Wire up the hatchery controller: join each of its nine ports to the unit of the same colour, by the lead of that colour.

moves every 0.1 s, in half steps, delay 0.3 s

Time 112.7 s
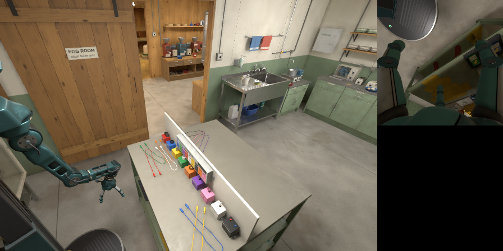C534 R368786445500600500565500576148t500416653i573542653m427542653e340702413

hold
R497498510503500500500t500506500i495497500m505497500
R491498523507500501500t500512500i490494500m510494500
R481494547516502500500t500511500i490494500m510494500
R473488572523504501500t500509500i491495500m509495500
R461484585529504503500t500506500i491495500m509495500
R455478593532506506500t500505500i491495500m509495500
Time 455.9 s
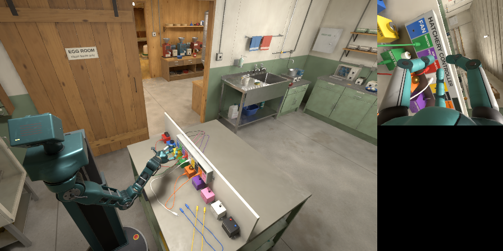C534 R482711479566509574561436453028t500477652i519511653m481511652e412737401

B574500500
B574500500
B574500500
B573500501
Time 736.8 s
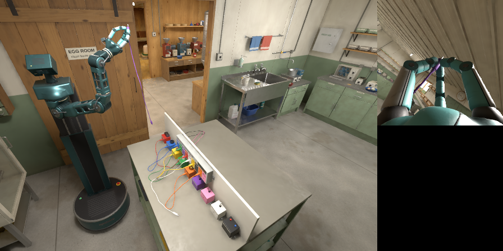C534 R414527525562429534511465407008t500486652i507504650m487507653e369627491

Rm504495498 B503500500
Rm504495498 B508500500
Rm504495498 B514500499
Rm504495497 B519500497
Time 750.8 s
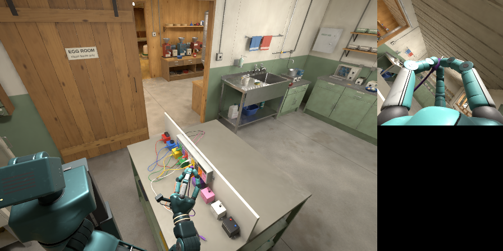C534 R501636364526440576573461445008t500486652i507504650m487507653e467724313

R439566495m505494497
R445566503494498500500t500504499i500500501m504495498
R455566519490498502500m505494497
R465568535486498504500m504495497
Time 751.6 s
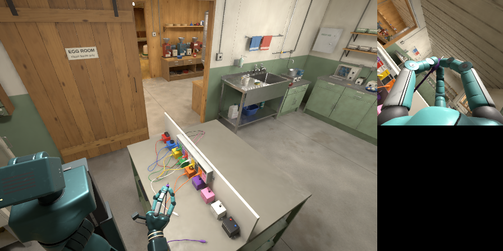C534 R478665366526447581575458448007t500486653i506504650m488507652e439744316

R500566552475504510500m503495498
R516564553472508511500m504495498
R531562550471512512500t500504498i499500500m504495498
R541562548470514514500t500505497i499499499m505494497
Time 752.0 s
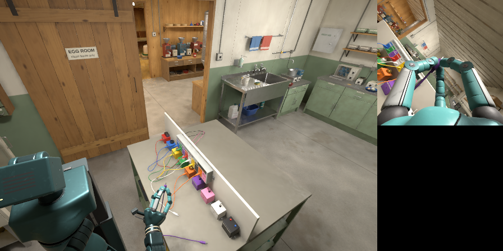C534 R475678377528458586576455453008t500486653i507504650m487507652e432747320

R546562547469516515500m505494497
R548560549469516515500m505494497
R549560547470516514500m505494497
R548558546471516515500m505494496
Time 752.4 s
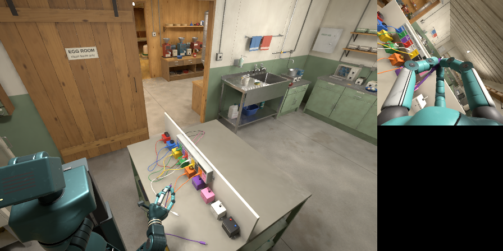C534 R481692388538479590577452457007t500487653i507504650m487507653e431747323

R547558540473518516500m505494496
R547556535476520516500m505494497
R546554529480520517500t500504498m505494497
R546552523483522517500m505494497
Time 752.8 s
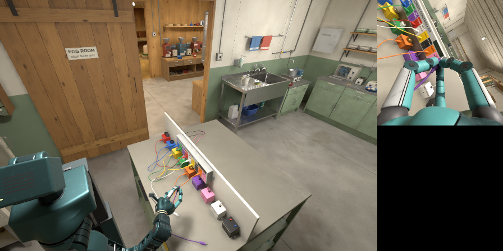C534 R493707399551506586577451458006t500487652i506503649m487507652e435745330

R546552520483522517500m505494497
R546552520483522517500m505494497
R546552520483522517500m505494497
R547550522484524515500m505494497
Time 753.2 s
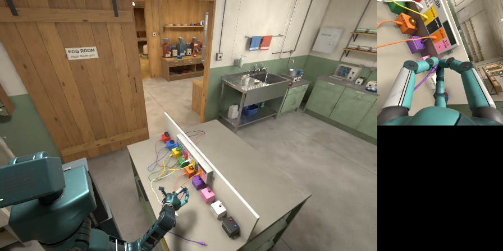C534 R503720405561524575575454453007t500487652i506503649m487507652e438743335

R547552522486524517500m505494497
R546550520486522517500m505494497
R544550519484520515500m505494497
R543546518484520515500m505494497
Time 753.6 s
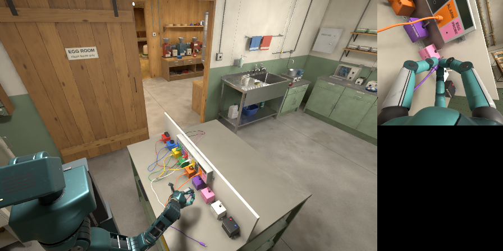C534 R512730408568539562573457447007t500487652i506503649m487507652e440741339

R534536516490516512500m505494497
R523524509492512509500m505494497
R510512503t500503499i501500501m504495498
Ri501501501m503495498
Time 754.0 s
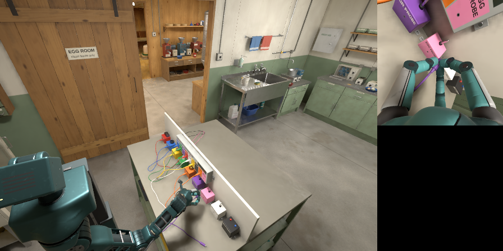C534 R523742413571554544569459440007t500487652i506503649m487507652e445736347

Rm504495498
Rm504495498
Rm504495497
Rm504495497
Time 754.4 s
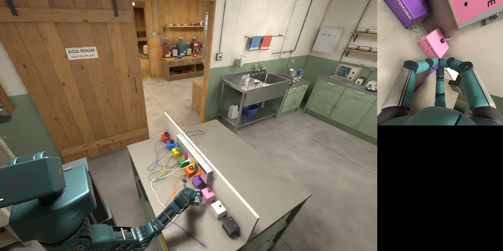C534 R525745413571558540568459439007t500486653i506504650m487507652e446735348

Rm503495497
R500500500m503496498
R502500501m503495498
R509504505m503495498
